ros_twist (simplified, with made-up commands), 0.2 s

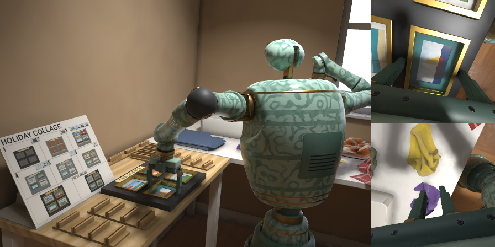R 321 -370 306, -1 1 -100, -96 29 1, 26. L 131 495 39, 0 0 -100, -73 -68 1, 110. Base. Camera -1041 946 605, 89 -40 -24, -40 -92 6

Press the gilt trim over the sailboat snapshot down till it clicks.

right_twist: {linear: {x: 0.000, y: 0.000, z: 0.000}, angular: {x: 0.00, y: 0.00, z: 0.00}}
right_gripper: {position: 0.026}
left_twist: {linear: {x: -0.002, y: 0.003, z: -0.002}, angular: {x: 0.00, y: 0.00, z: 0.00}}
left_gripper: {position: 0.110}
cmd_vel: {linear: {x: 0.000, y: 0.000}, angular: {z: 0.00}}
